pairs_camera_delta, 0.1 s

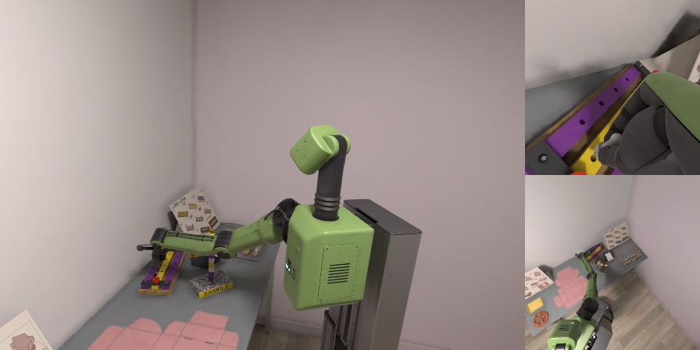R -469 416 1424, -6 96 26, -31 -26 91, 0, tips 16 36 124, 16 56 125, 6 45 63, -11 43 55. Base. Camera 895, 6 -96 -26

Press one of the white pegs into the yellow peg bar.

position x=+0 y=+5 z=+2 thumb thumb_x=+1 thumb_y=+10 thumb_z=-3 index index_x=+2 index_y=-10 index_z=-4 ring ring_x=+0 ring_y=+0 ring_z=+0 | base forward=+0 left=+0 turn_left=+0.0
